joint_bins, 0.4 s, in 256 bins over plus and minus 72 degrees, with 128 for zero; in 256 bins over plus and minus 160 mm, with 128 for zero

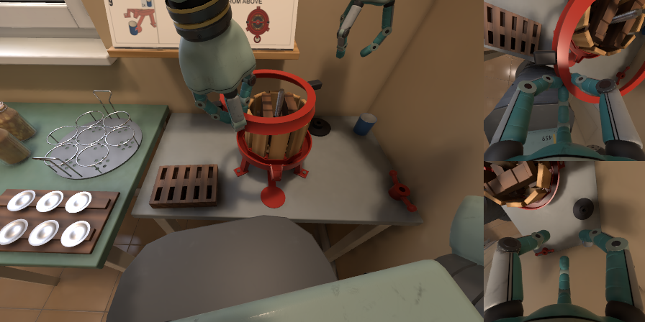R joints 132 39 -124 64 -103 124 -143, 545 -368 328, 0 1 -100, 47 -88 0, 53, tips 0 -34 146, 30 17 146, -30 17 147. L joints 123 14 -84 111 -96 96 20, 366 -56 309, 16 -21 -96, 61 -75 26, 12, tips 0 19 147, 9 -7 144, -8 -7 143. Torso joints 253. Base. Head -11 51. Camera 100 -16 523, 61 -12 -78, -19 -98 0

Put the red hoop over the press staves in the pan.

128 128 128 128 128 128 128 94 128 128 128 128 128 128 128 128 128 118 121 120 108 127 122 96 0 128 128 128 128 128 128 128 128 128 128 128 128 128 128 128
